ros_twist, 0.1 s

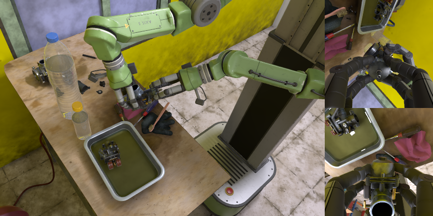R 527 -223 163, -19 25 -95, -53 -84 -11, 34, tips 18 -18 146, 18 32 146, -18 29 146, -18 -33 146. L 457 -183 196, 74 -48 -47, 64 29 71, 14, tips 19 14 145, 18 -16 145, -18 -14 144, -18 14 145. Camera 852 240 826, -45 -44 -77, -77 63 9

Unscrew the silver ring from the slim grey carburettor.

right_twist: {linear: {x: 0.002, y: -0.001, z: -0.006}, angular: {x: 0.26, y: -0.16, z: -0.11}}
right_gripper: {position: 0.019}
right_thumb: {thumb_x: 0.000, thumb_y: 0.000, thumb_z: 0.000}
right_index: {index_x: 0.000, index_y: 0.000, index_z: 0.000}
right_middle: {middle_x: 0.000, middle_y: 0.000, middle_z: 0.000}
right_ring: {ring_x: 0.000, ring_y: 0.000, ring_z: 0.000}
left_twist: {linear: {x: 0.000, y: 0.000, z: 0.000}, angular: {x: -1.61, y: 1.02, z: 1.00}}
left_gripper: {position: 0.000}
left_thumb: {thumb_x: 0.000, thumb_y: 0.000, thumb_z: 0.000}
left_index: {index_x: 0.000, index_y: -0.010, index_z: 0.000}
left_middle: {middle_x: 0.000, middle_y: 0.000, middle_z: 0.000}
left_ring: {ring_x: 0.000, ring_y: 0.000, ring_z: 0.000}
